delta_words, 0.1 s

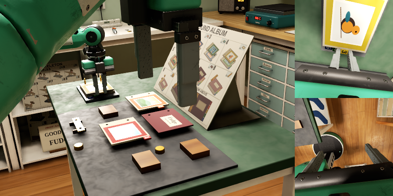R 13 141 418, 0 100 0, 40 0 -92, 110. L -201 438 1230, 2 100 -6, 93 0 37, 19. Camera 474, -2 36 93, 100 6 0

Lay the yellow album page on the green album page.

R right 0 tipaway 0 L right 1 down 1 away 1 tipnear 1 close 19
